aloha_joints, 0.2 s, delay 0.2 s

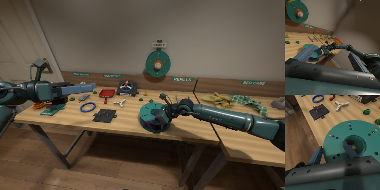R joints 65 53 -78 105 -104 37 -4, 534 -124 897, 46 59 -66, 79 -61 1, 64. L joints 39 43 -15 111 -63 60 -17, 457 119 1151, 20 -98 -7, -90 -21 37, 110. Torso joints 371. Base. Camera 118 -13 1320, 84 -12 -54, -14 -99 0
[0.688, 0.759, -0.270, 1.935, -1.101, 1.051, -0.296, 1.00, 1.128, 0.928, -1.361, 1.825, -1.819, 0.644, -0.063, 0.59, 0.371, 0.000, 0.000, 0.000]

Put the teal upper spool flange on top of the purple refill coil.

[0.687, 0.759, -0.269, 1.935, -1.101, 1.051, -0.296, 1.00, 1.129, 0.931, -1.361, 1.827, -1.806, 0.648, -0.070, 0.72, 0.371, 0.000, 0.000, 0.000]
